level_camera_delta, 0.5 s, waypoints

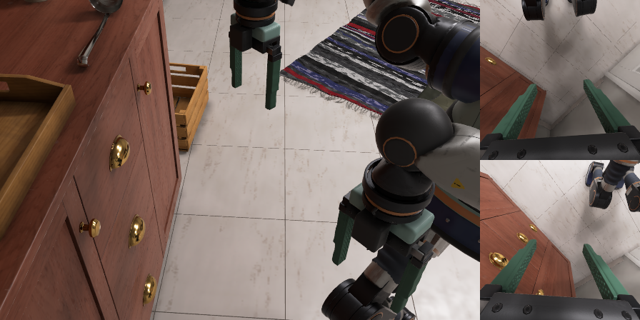R 25 484 726, 0 100 0, 66 0 -75, 80. L 161 506 345, 0 100 0, 66 0 -75, 80. Camera 773, 0 67 74, 100 0 0

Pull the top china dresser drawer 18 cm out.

R500516500 L500515500
